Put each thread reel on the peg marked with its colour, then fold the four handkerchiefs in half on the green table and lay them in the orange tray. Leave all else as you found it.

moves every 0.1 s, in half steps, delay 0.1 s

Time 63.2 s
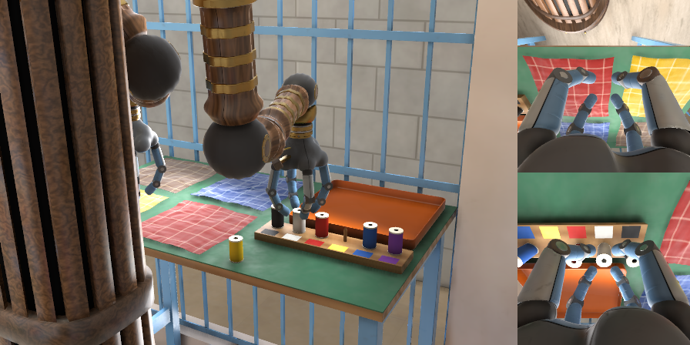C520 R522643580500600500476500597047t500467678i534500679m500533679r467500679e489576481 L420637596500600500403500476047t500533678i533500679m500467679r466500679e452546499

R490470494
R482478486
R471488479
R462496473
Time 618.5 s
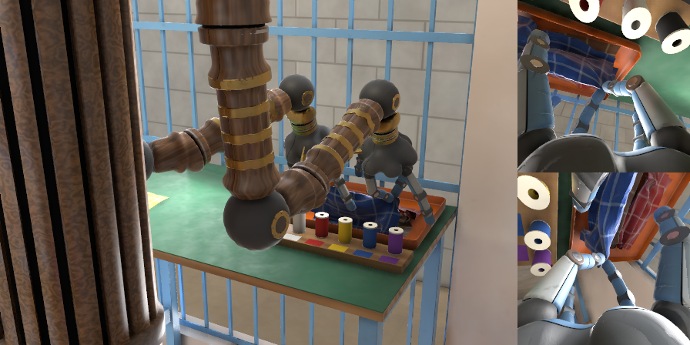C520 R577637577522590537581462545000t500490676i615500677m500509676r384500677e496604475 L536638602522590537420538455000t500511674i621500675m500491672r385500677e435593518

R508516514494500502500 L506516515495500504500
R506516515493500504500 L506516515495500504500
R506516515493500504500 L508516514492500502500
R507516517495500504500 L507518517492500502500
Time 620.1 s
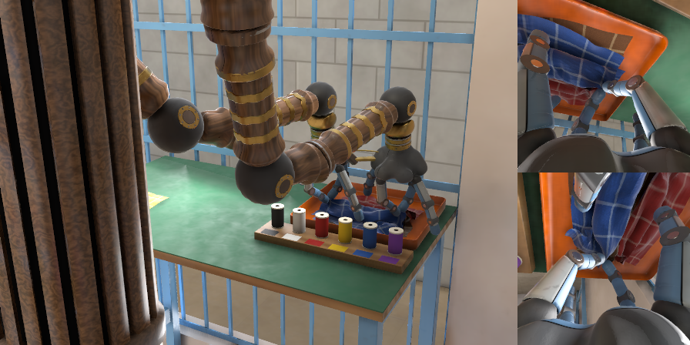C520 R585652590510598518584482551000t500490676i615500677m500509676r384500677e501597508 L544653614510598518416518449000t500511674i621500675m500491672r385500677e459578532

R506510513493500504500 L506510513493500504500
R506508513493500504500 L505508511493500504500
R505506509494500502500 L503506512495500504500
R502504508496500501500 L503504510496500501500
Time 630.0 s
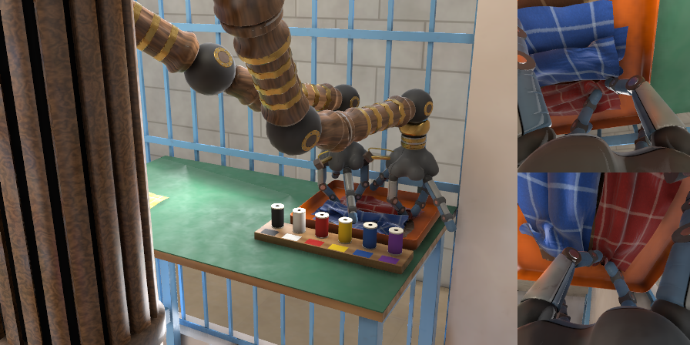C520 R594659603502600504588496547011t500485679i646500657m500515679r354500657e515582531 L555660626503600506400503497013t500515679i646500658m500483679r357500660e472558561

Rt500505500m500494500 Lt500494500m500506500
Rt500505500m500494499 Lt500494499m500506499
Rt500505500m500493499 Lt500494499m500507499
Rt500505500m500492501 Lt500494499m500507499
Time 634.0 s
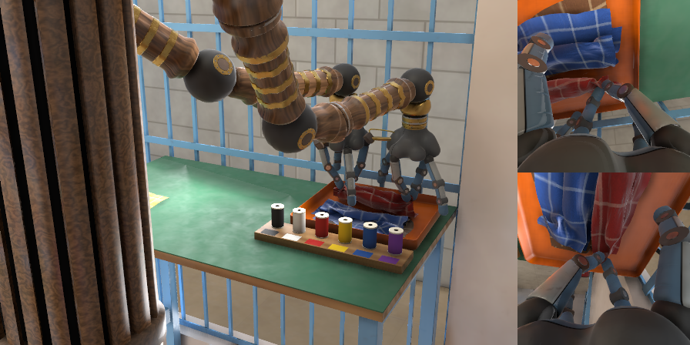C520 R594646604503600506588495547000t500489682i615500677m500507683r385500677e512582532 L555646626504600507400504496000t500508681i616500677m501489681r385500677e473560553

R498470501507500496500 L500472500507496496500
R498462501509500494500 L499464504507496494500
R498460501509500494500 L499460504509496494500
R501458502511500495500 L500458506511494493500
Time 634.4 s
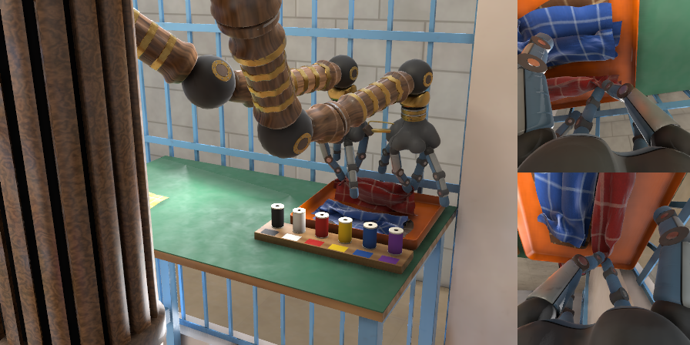C520 R595637604508599513588487546000t500489682i615500677m500507683r385500677e510584530 L556637627509599514401510493000t500508681i616500677m501489681r385500677e472563548

R501456502511500495500 L500456506509494494500
R497460503509500494500 L496458507509494495500
R495462505509500494500 L494462508509494494500
R492464508509500494500 L492464508509494494500
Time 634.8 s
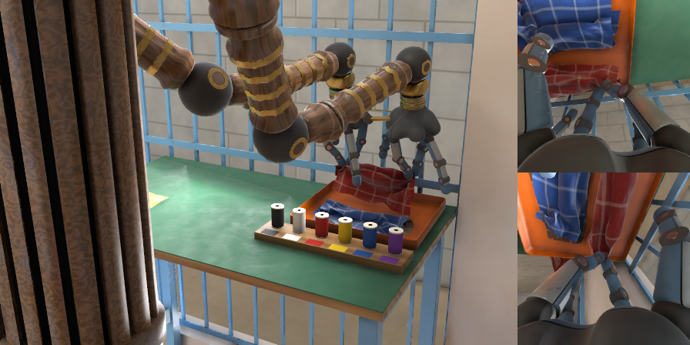C520 R595630606511597520587481545000t500489682i615500677m500507683r385500677e507586528 L556630629512597520402514490000t500508681i616500677m501489681r385500677e470566543

R488466509509500495500 L489466511507494494500
R487468512509500495500 L487470512507494494500e497502490
R485470512509500494500 L483472513507494494500e497504490
R483470513507500494500 L481470513507494494500
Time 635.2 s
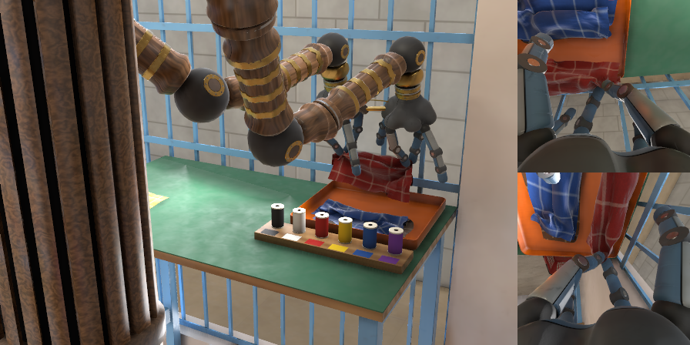C520 R592622609516595527586473543000t500490682i615500677m500507683r385500677e505587526 L553622632516595526403520486000t500508681i616500677m501489681r385500677e469568540

R481472513507500496500 L481470515507494494500
R476474519507500496500 L478474518507494494500
R470480521505500496500 L470480521505494495500
R464484526503500497500 L461486525503494497500
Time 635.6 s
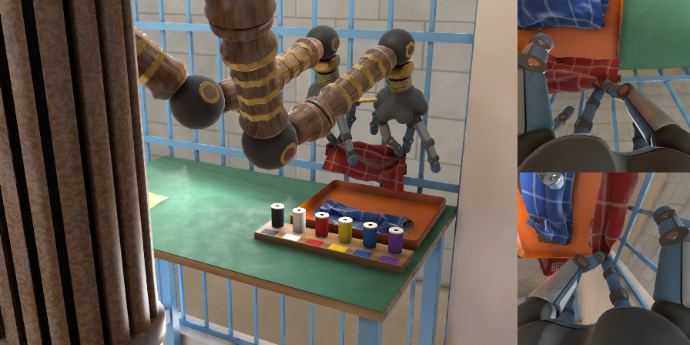C520 R587617613518593531585469542000t500490682i615500677m500507683r385500677e502588526 L548617637519593531405525482000t500508681i616500677m501489681r385500677e466571538

R456486530504500499500 L455488531501494498500
R449492535 L447494535501494498500
R442496539e476494513 L444498538499494498500e489508513
R442498539e475492515 L442498539499496498500e492504515
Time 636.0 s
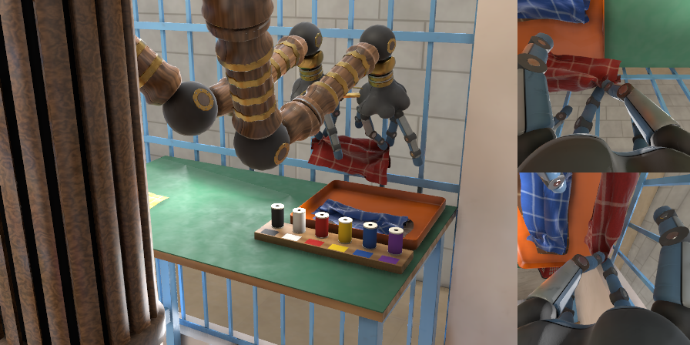C520 R578616621519593532585469542000t500490682i615500677m500507683r385500677e497588527 L538616644519593532406527479000t500508681i616500677m501489681r385500677e463574540

R442498539 L442498539499496498500
R442498539 L440500539499494498500
R442498539 L441498541499494498500
R442498539499498498500 L442498539
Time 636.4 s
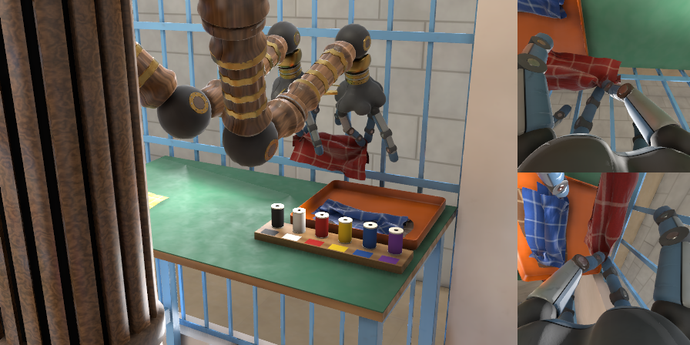C520 R565616630519593532585469541000t500490682i615500677m500507683r385500677e492586529 L526616653519593532407528475000t500508681i616500677m501489681r385500677e459577544

R440498539 L442498539500496500500e494502522
R442498539 L440500539499494498500e498500521
R442498539 L442498539499494498500
R442496539 L442498539500494500500
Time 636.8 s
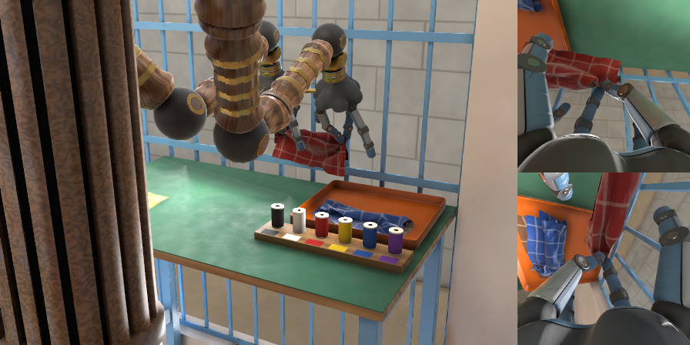C520 R552616639519593532585468542000t500490682i615500677m500507683r385500677e488585531 L513616662519593532408529472000t500508681i616500677m501489681r385500677e457578547

R442498537 L442498539499496498500
R443498536 L442498539499496498500
R442498539 L442498539499494498500e478506539
R442496539 L444498538e476506540
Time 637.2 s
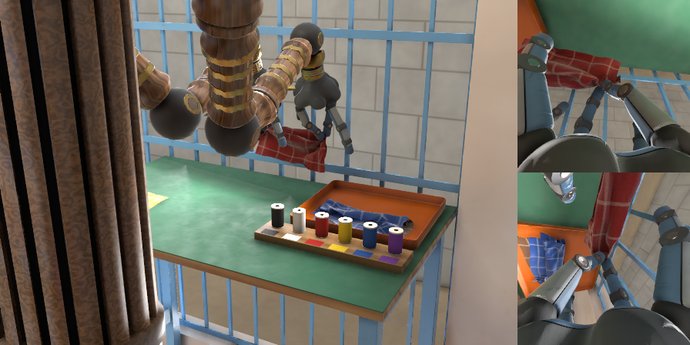C520 R538616649519593532585468542000t500490682i615500677m500507683r385500677e484582535 L499616672519593532410530468000t500508681i616500677m501489681r385500677e453580554

R444498538 L442500539500496500500e483502536
R444498538 L443498536499494498500e476506540
R445498536 L443498536499494498500e474506540
R447500533500498500500 L447500535499496498500
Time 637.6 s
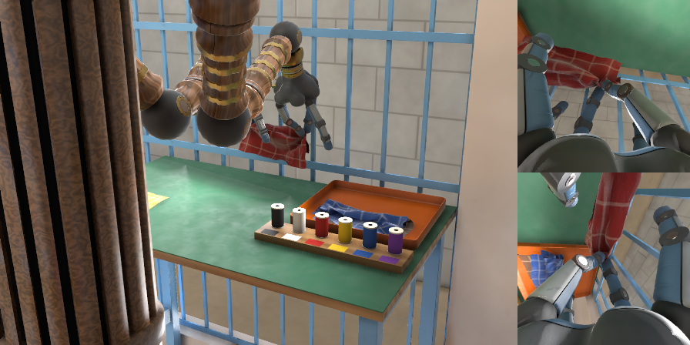C520 R527616657519593532585468542000t500490682i615500677m500507683r385500677e479578539 L487616680519593532411530465000t500508681i616500677m501489681r385500677e447581561

R453500532 L455500531499496498500
R462502527 L460502528498496501500
R467504523501500502500 L465506524498496501500
R472508518499500502500 L470508519
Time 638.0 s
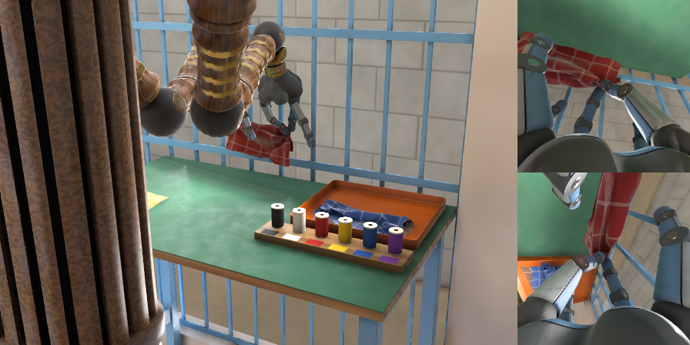C520 R517618664519593531585469543000t500490682i615500677m500507683r385500677e477575543 L477618687519593531413530461000t500508681i616500677m501489681r385500677e445581566

R475508515 L475508515498498501500
R480504512499500502500 L481506513498498501500
R484506509 L486504510498498501500
R489504507 L489502507
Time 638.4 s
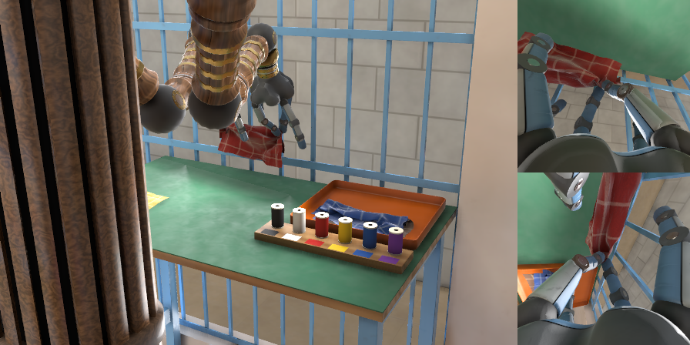C520 R512620667517594529585471543000t500490682i615500677m500507683r385500677e476572546 L473620691518594529413529460000t500508681i616500677m501489681r385500677e444580570

R493500504500498500500 L491500505500498500500
hold
hold
R501500496
hold
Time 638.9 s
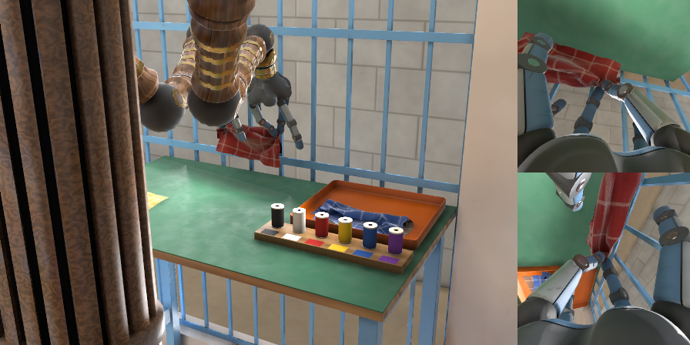C520 R512620668517594529585471544000t500490682i615500677m500507683r385500677e476571546 L472620691518594529414529459000t500508681i616500677m501489681r385500677e444580570

hold
hold
L501498496
R503498495 L503498495
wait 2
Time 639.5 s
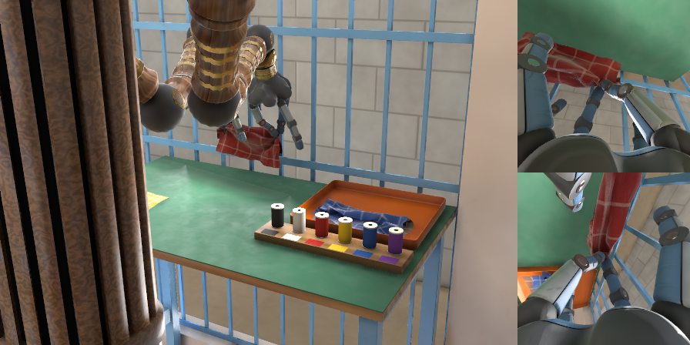C520 R512620668517594529585471544000t500490682i615500677m500507683r385500677e476571546 L473620691518594529413529459000t500508681i616500677m501489681r385500677e444580570

hold
hold
R501502496 L501502496498500501500
R501508496498500501500 L499508496
R500514494 L498514494
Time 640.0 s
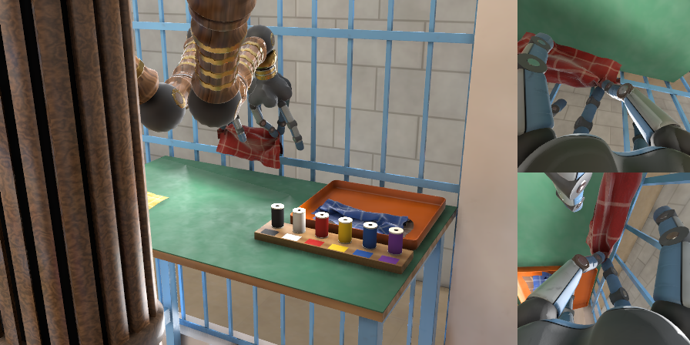C520 R512621668517594529585471544000t500490682i615500677m500507683r385500677e476571546 L473621691518594529413529459000t500508681i616500677m501489681r385500677e444580570

R500518494 L498520494499498502500
R498524492499500502500 L498524494
R498528492497502503500e500492508 L498528492498500501500e502498501
R500530492 L496530493496500501500
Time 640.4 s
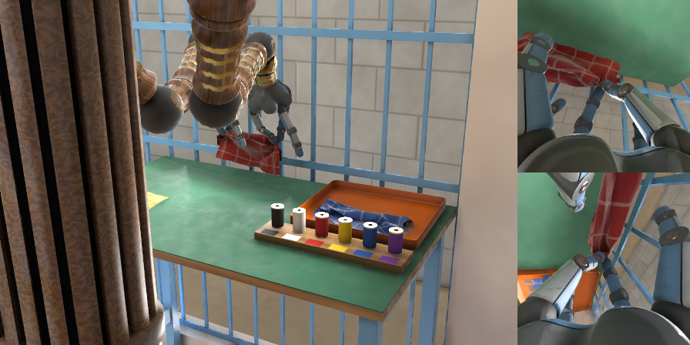C520 R512627667516595527586473544000t500490682i615500677m500507683r385500677e476571546 L472627690517595527413527458000t500508681i616500677m501489681r385500677e443581570

R498530492498500501500 L496530493497498503500
R498530492 L496528493
R498526492499498502500 L497526490498498501500
R497524488497498503500 L495524489496498501500
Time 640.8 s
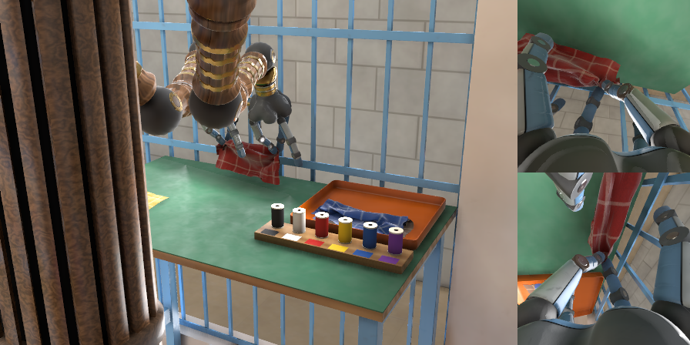C520 R511634666515596525586475545000t500490682i615500677m500507683r385500677e477572545 L471634689515596525414525456000t500508681i616500677m501489681r385500677e442582569

R497522488 L495522489
R497520488498500501500 L495520489499500502500
R494518487496500501500 L495518489499498502500
R494518485496498501500 L494516487496498501500
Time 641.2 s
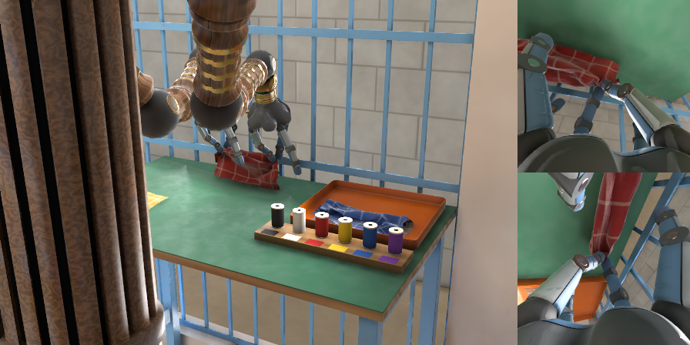C520 R510639664514596523586477546000t500490682i615500677m500507683r385500677e477573545 L470639687514596524414523455000t500508681i616500677m501489681r385500677e441583568

R493516483 L493516483
R493516481499500502500 L491516482498498501500
R491516482497500503500 L489516482497498503500
R488514480497498503500 L488514480
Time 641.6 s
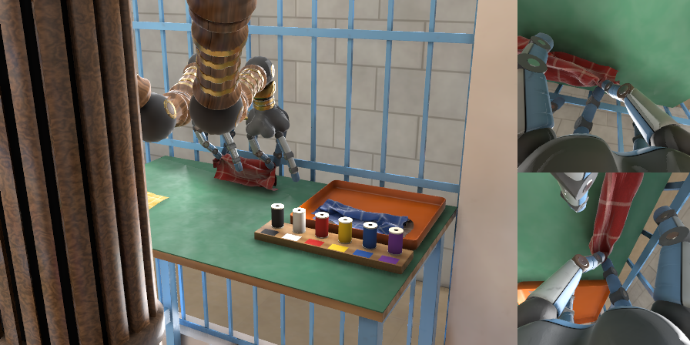C520 R508643660513597521586479547000t500490682i615500677m500507683r385500677e477575543 L468643684513597521414521454000t500508681i616500677m501489681r385500677e439585566

R488514478497498503500 L490514478496500501500
R489514476496500501500 L487514476496500501500
R489514476496500501500 L488514478497500503500
R490514478 L490514478497498503500
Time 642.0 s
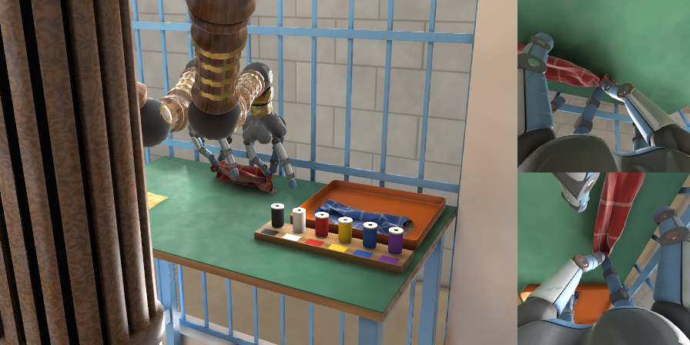C520 R505647655511598518585481549000t500490682i615500677m500507683r385500677e476577540 L465647679511598518414519453000t500508681i616500677m501489681r385500677e436587564

R490514478497500503500 L490514478497498503500
R489516476 L487514476497500503500e498504492
R487514476496498501500 L487514476496500501500e498504492
R487514476496498501500 L490514478496500501500e496504495
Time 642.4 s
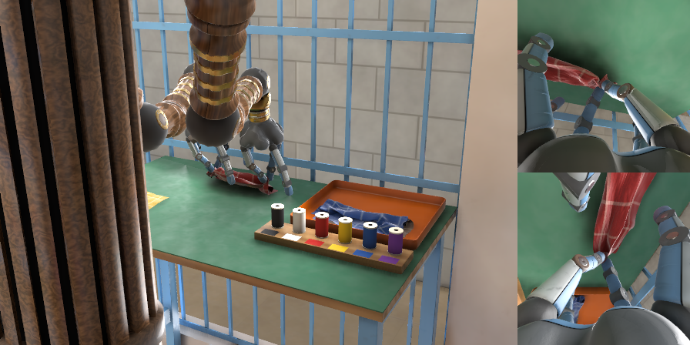C520 R502651651510598516585484550000t500490682i615500677m500507683r385500677e475580537 L462651674510598516414516452000t500508681i616500677m501489681r385500677e435589561

R490514478497500503500 L488514478497498503500
R490514478497500503500 L488514478497498503500
R490510478497500503500 L488512478497500503500
R490508480497500503500 L490508480497500503500
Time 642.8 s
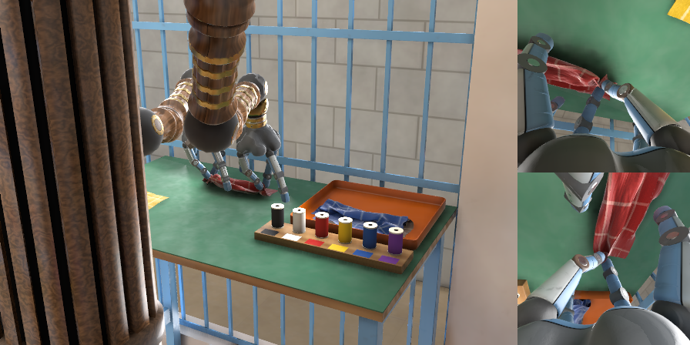C520 R499654646508599513586487550000t500490682i615500677m500507683r385500677e474582534 L459654670508599513414513451000t500508681i616500677m501489681r385500677e432591558

R490508480496500501500 L490506480496500501500
R490508480496500501500 L490506480496500501500
R491506482495500504500 L491506482497498503500
R491504482 L491504482497498503500
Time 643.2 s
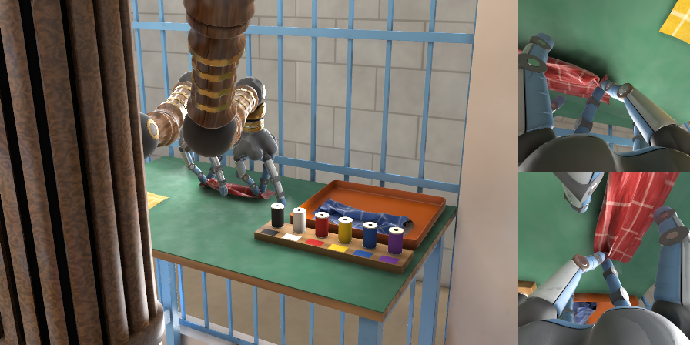C520 R497656643506599510586489550000t500490682i615500677m500507683r385500677e474583532 L458656666506599511414511450000t500508681i616500677m501489681r385500677e430592557

R493504481497500503500 L491504482495500504500
R493504481497500503500 L491504482495500504500
R491502482497500503500 L491504482496498501500
R491504484496500501500 L491504484496498501500
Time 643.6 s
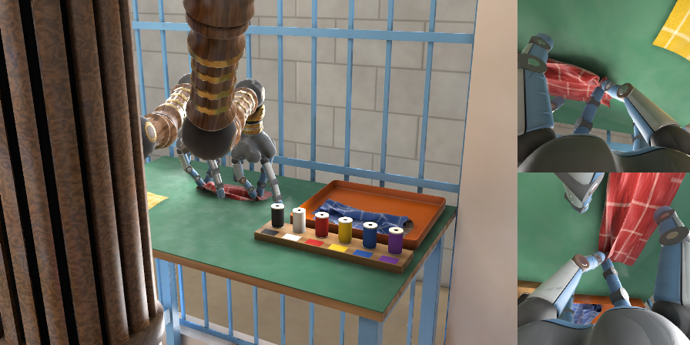C520 R495657639504600508586492551000t500490682i615500677m500507683r385500677e474584530 L455657663505600508414508449000t500508681i616500677m501489681r385500677e429593555

R492504486496500501500 L492502486
R495502489 L495500489499500502500
R497500490499500502500 L498500492
R500500494 L499500496
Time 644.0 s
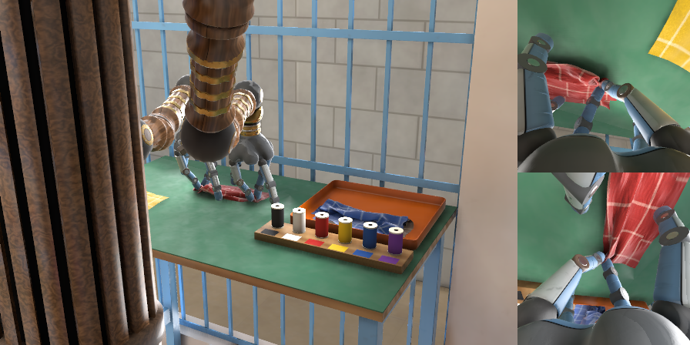C520 R494658637503600506586494551000t500490682i615500677m500507683r385500677e473585529 L454658661504600506414506449000t500508681i616500677m501489681r385500677e428594555

hold
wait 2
Rt500531479i501500500m500455468r499500500 Lt500470480m499541469
Rt500520485i508500496m500469479r492500496 Lt500481486i508500497m499529479r492500496
Rt500500493i517500491m500496492r480500489 Lt500502495i517500491m499503493r480500488
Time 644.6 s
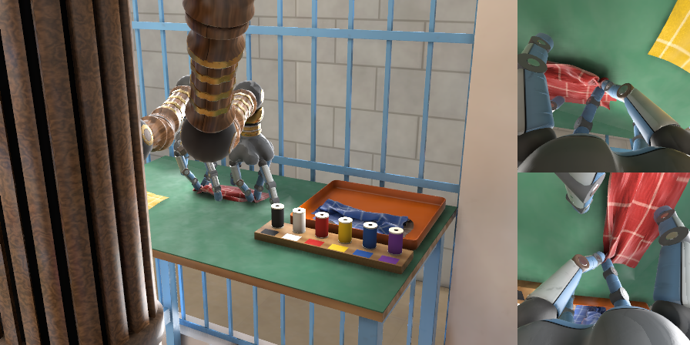C520 R494658637503600506586494551000t500489682i617500677m500507683r383500676e473585530 L454658661503600506414506449000t500508681i618500676m501489681r383500677e428594555

Rt500486497i528500482m500518498r478500487 Lt500516498i522500487m499485497r479500487
Rt500483499m500516495r480500486 Lt500519501i516500489m499481499r484500489
Rt500484501i511500491m500523499r487500490 Lt500518501i513500490m499481502r487500491
Rt500494501i504500496m500512501 Lt500507500i505500495m500492502r491500493
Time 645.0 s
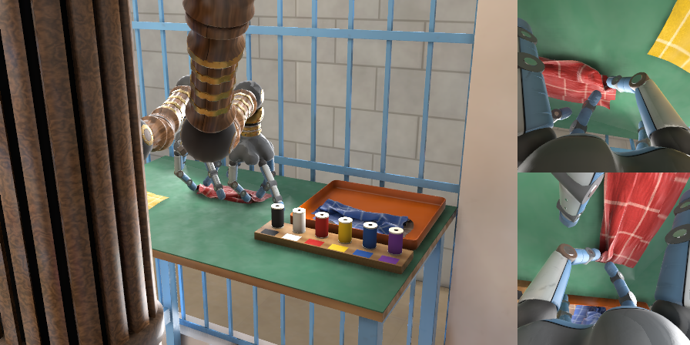C520 R494658637503600506586494551030t500473678i642500661m500522677r358500661e473585530 L454658661503600506414506449033t500527680i639500664m500474678r360500662e428594555

Rt500500501i504500496m500506502r496500497 Lt500501499i505500496r494500495
Ri503500497 Li505500496
Rt500501500 Lt500499500m500501500
R499496498m500499500 L501496496t500499500i504500496
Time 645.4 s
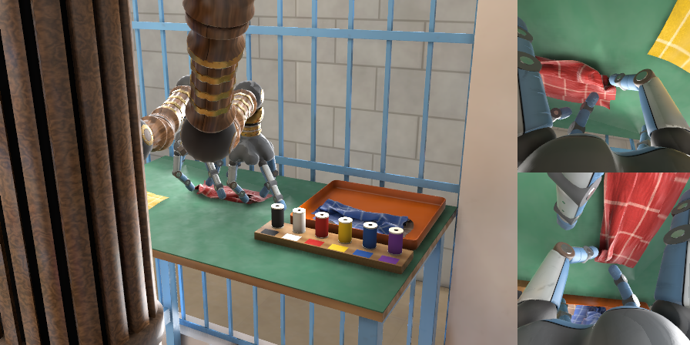C520 R494658637503600506586494551036t500472679i640500663m500528679r354500657e473585530 L454658661503600506414506449036t500528679i644500659m500472679r354500658e428594555

Ri503500497 Li502500498
Ri506500494
R501494496 L499496498
R501492498 L499492498498500501500
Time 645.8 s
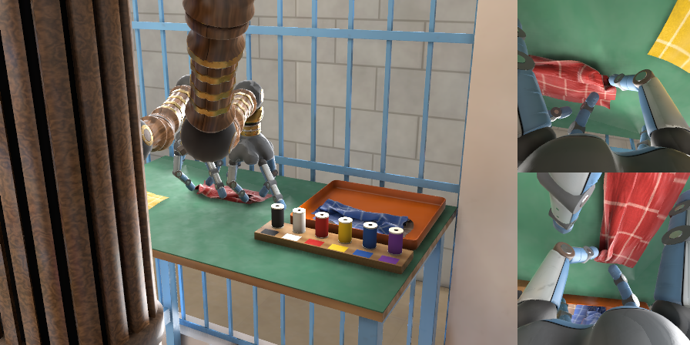C520 R494657637503600506586494551035t500473679i640500663m500527679r354500657e473585530 L454658660503600506414506449035t500527679i646500658m500473679r354500658e428594554

R501488498 L501486498
R501486498498500501500 L501484498
R499484496i506500495 L501484498
R499484498498500501500 L501484498498500501500
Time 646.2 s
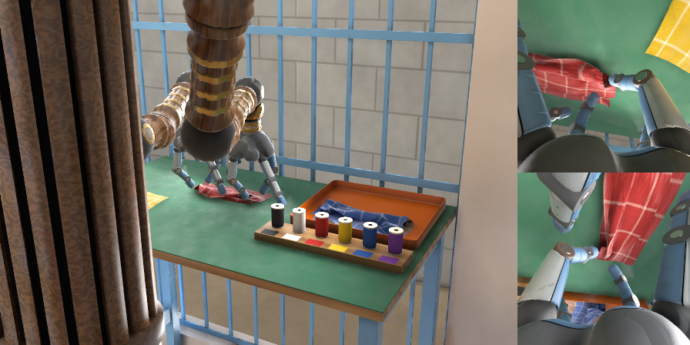C520 R494655637503600505586495551035t500473679i641500662m500527679r354500657e473584530 L454655661503600505414505449035t500527679i646500658m500473679r354500658e428594555

R502486501498498501500 L502484501
R505486505 L505486505499498502500
R508488508499498502500 L508488508497498503500
R509488512497498503500 L509488512e529478523
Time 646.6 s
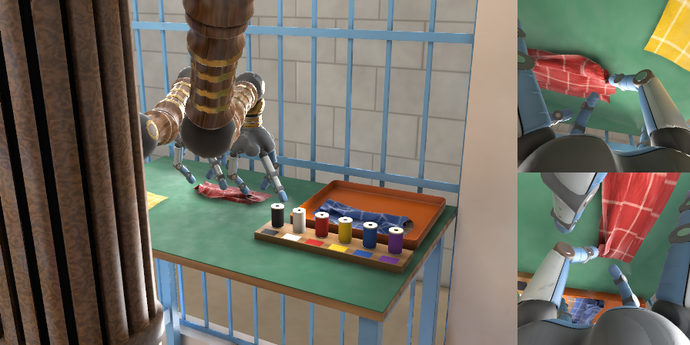C520 R495652638502600504585496552035t500473679i646500658m500527679r354500657e474583533 L455652662502600503415503448035t500527679i646500658m500473679r354500658e431591558

R510488514 L510490514499498502500
R510488514498498501500 L509490512499496502500
R510490514497498503500 L509488512497498503500
R511490511497498503500 L510488514
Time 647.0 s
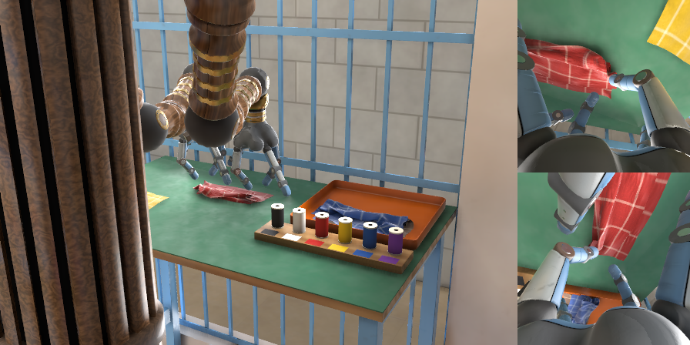C520 R497650643500600501585500553035t500473679i646500658m500527679r354500657e475578539 L457650666500600500415501447035t500527679i646500658m500473679r354500658e436587562

R509490510 L509490510498498501500
R505492505 L505492505
R502494501500498500500 L502494501
hold
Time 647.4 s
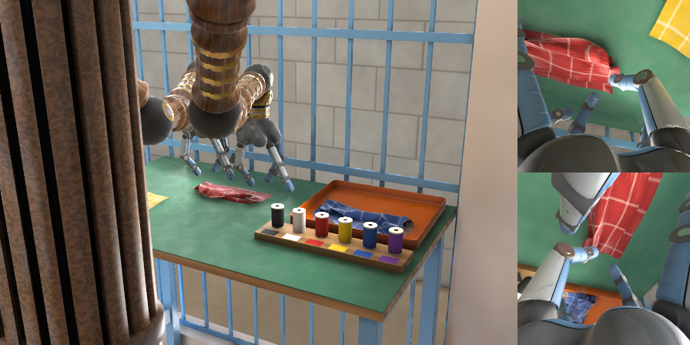C520 R498649644500600500584500554035t500473679i646500658m500527679r354500657e476576541 L458649668500600500416500446035t500527679i646500658m500473679r354500658e438585565

R501498498500500500500
hold
L501498498
R501500498501498498500 L502500499502498499500
R502502501501496498500t500501499m500498499 L502502501504494499500m500501500
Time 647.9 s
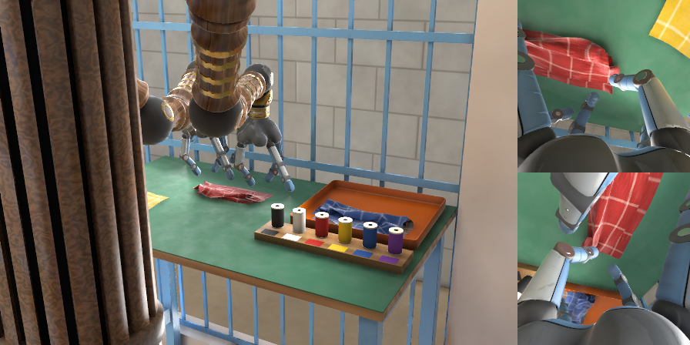C520 R498649644500600500584500555035t500473679i646500658m500527679r354500657e476576541 L458649668500600500416500445035t500527679i646500658m500473679r354500658e438586565

R503506503503494495500t500501500m500499500 L503504503505492496500t500499500
R505506505504492493500 L504506505505492495500t500499500
R505508505504490493500t500503499i499500501m500495498r501500501 L504508507507490496500t500497499i498500501m500505498r501500501
R506508507505490495500t500501500i500500499m500499500r501500500 L506508507507490496500t500501500i500501500m500501500r499500500
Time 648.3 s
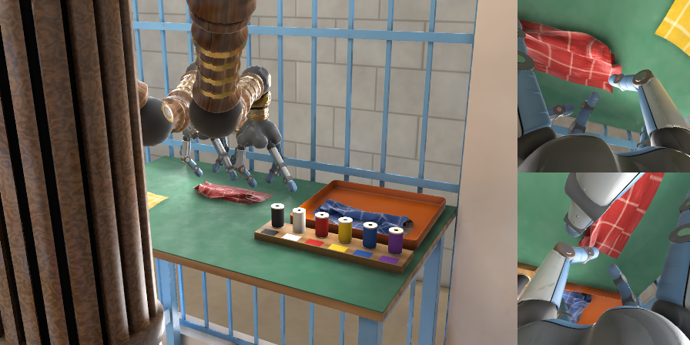C520 R499651646504600502581495559033t500474679i646500658m500526679r354500658e477576541 L459651669503600503419504441033t500526679i646500658m500474679r354500658e437586564

R506508507504490493500 L506506507507490494500t500497499i499500501m500505498r501500501
R506506507504490493500i501500499r499500499 L506506507507490494500t500501500i501500499m500499500r500501500
R505506505504492493500t500501500r497500497 L505506505507490496500t500497499i499500501m500503498r501500501
R505508505504492493500t500501500i503500497r497500497 L505508505507492496500t500500501i501500499m500498501r498500498
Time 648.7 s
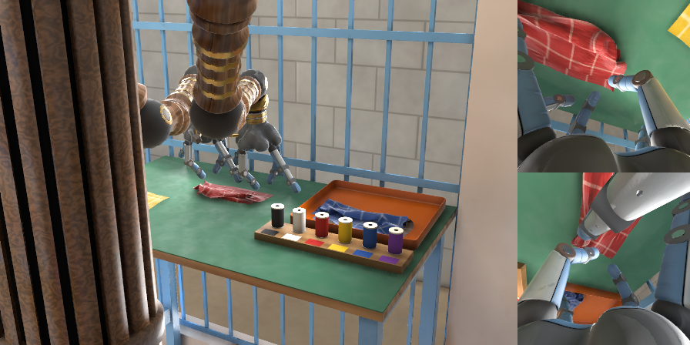C520 R501653648509599505576490565031t500474679i642500661m500525679r358500661e477577541 L460653672506599509425510435029t500525678i645500658m500477678r357500660e437587562

R504508505505492495500i504500496r495500496 L504508505507494496500t500498499i500500501m500503499
R503508503503494497500i504500496r497500497e497496505 L502510501505494496500t500495497i494500505m500508496r502500502
R504510499 L502510499t500501501i500499500m500498501r496500497
R501510498r495500496 L501512498i502500498r496500496
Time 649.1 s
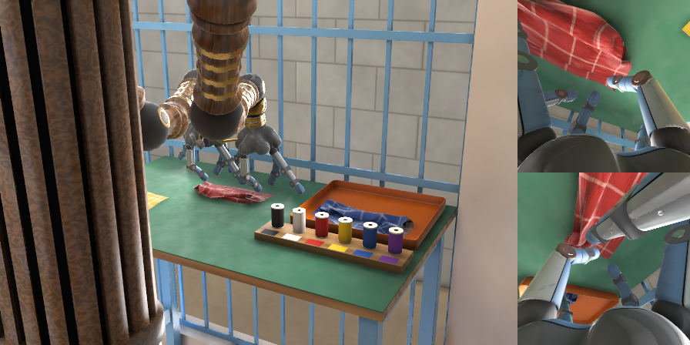C520 R502655649512599508572486568030t500475679i642500661m500525679r358500661e477577541 L461655673508599513429515432020t500521676i641500662m500481675r358500661e436588561

R501510498r497500497 L499512498t500503502i503500497m500494503r497500497
R499512496 L499510498i505500496r498500498
R499512496r495500496 L501510496r496500496
R499510498r495500496 L501510496i505500496r496500496
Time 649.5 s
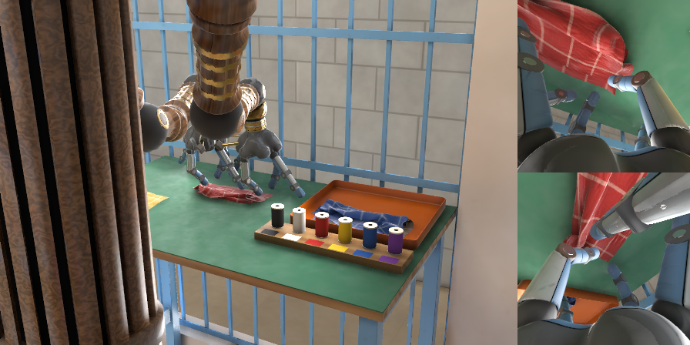C520 R502658649512599508572486568030t500475679i643500661m500525679r360500663e477577541 L461658673508599513429515432029t500525679i641500662m500475678r357500660e435589561

R501506498 L501508498i504500496
R501504498r497500497 L500504500i502500498r496500496
R501502498 L500500500r497500497
R504500501 L502500499
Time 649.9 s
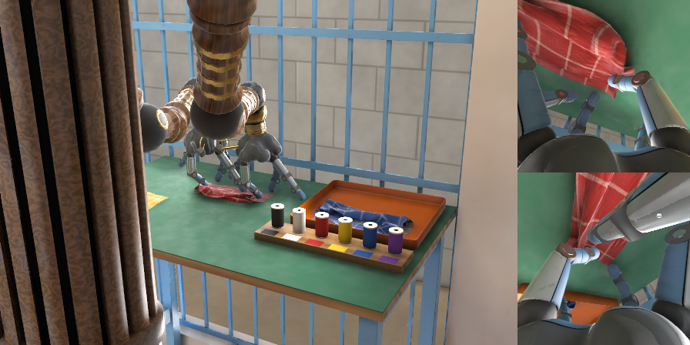C520 R502660650512599508572486568030t500476679i643500661m500525679r355500658e477576541 L461660673508599513429515432029t500524679i646500658m500475678r357500660e435589561

R507500502 L503500503
R507500504 L504498505
R508500506 L505498505r497500497
R508500506t500499500 L505498505t500501501
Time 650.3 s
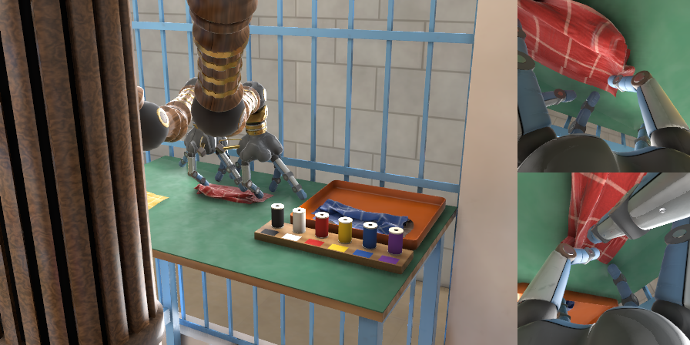C520 R503660651512599508572486568030t500476679i643500661m500525679r354500657e478575543 L462660675508599513429515432029t500524678i646500658m500475678r358500661e436588563

R508500506 L504498505
R506500507t500499501 L504498505r497500497
R506500507 L504500505
R508500506 L504500505r497500497
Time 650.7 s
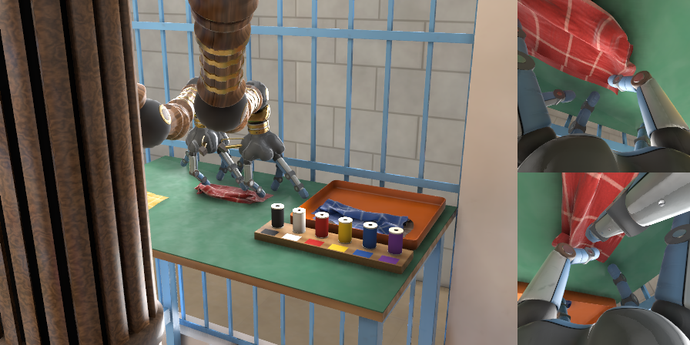C520 R504660653512599508572486568030t500475679i643500661m500525679r354500657e480572546 L463660676508599513428515432030t500525679i646500658m500475678r359500662e437586565

R507500504 L504500507r497500497
R508500506 L506500507r497500497
R508502506 L505500505r493500494
R508500506 L504500505t500499499
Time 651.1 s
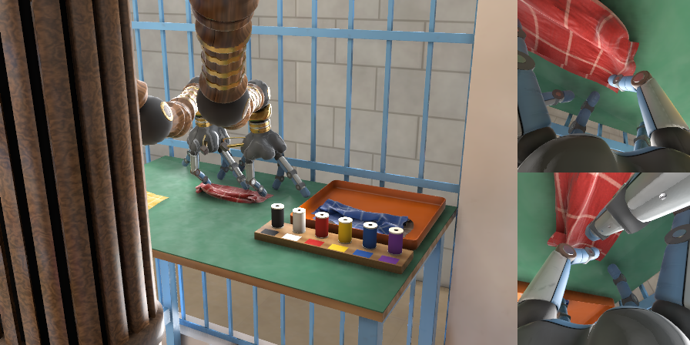C520 R505660655512599508572486568030t500475679i643500661m500525679r354500657e481570548 L463660678508599513429515432031t500526680i646500658m500475678r361500664e438585566

R507498504 L504496505r492500493
R505494503 L503492503r497500497
R504488499 L502486499
R501482498 L499482498e512490505
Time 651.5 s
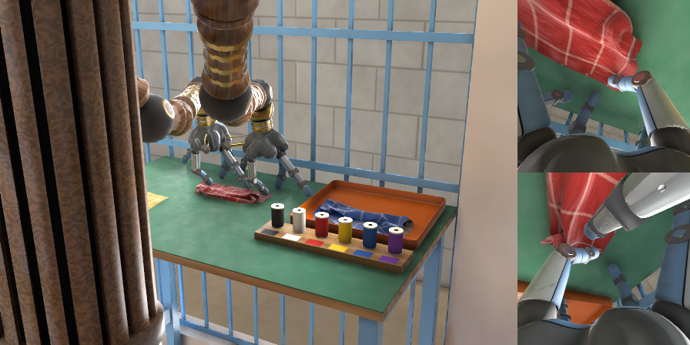C520 R507659656512599508572486568031t500475679i643500661m500525679r354500657e481570549 L464659679508599513429515432030t500525679i646500658m500475678r354500658e438585567

R499480496 L499480496
R499480496t500501499 L501480496
R501482496 L501482496
R501484498 L501482498
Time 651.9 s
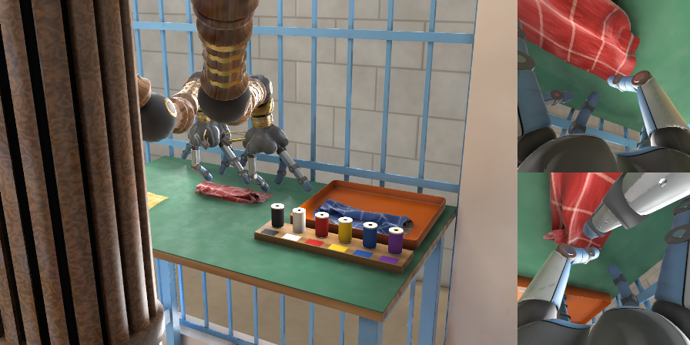C520 R506656656512599508572485568030t500475679i643500661m500525679r354500657e481570548 L464656679508599513429515432030t500525679i646500658m500475678r354500657e439584566

R501486498 L501486498
R499488496 L501490498
hold
L499496498
